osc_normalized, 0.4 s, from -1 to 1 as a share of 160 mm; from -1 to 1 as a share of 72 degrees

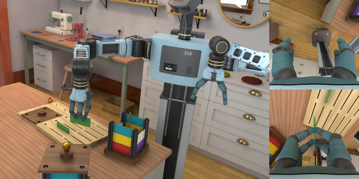R 540 -335 154, 0 0 -100, -100 8 0, 0, tips 19 -6 130, 19 8 131, -19 8 130, -19 -6 130. L 370 169 277, 0 0 -100, 0 -100 0, 112, tips 19 66 131, 19 -66 131, -19 -66 131, -19 66 131. Base. Camera 1513 147 712, -90 -24 -36, -28 96 8

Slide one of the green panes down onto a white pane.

[-0.061, 0.356, 0.265, 0.004, -0.003, 0.223, 1.00, 0.000, 0.000, 0.000, 0.000, 0.000, 0.000, 0.000, 0.000, 0.000, 0.000, 0.000, 0.000, 0.000, 0.002, 0.000, 0.000, 0.000, 0.000, -1.00, 0.000, 0.000, 0.000, 0.000, 0.000, 0.000, 0.000, 0.000, 0.000, 0.000, 0.000, 0.000, 0.000, 0.000, 0.000]
